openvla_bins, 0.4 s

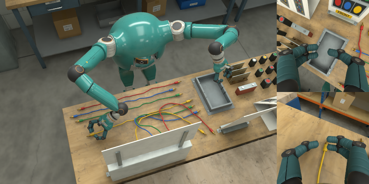R -257 238 1518, -72 63 31, -60 -78 18, 18, tips 0 -19 130, 12 17 130, -12 17 131. L 488 -73 1538, 40 64 65, -72 66 -21, 22, tips 0 20 130, 12 -19 131, -12 -19 131. Base. Camera 2390, 0 -50 -87

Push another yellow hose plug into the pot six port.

121 124 140 129 135 147 37 128 128 128 128 128 128 128 128 128 128 128 128 128 128 128 45 128 128 128 128 128 128 128 128 128 128 128 128
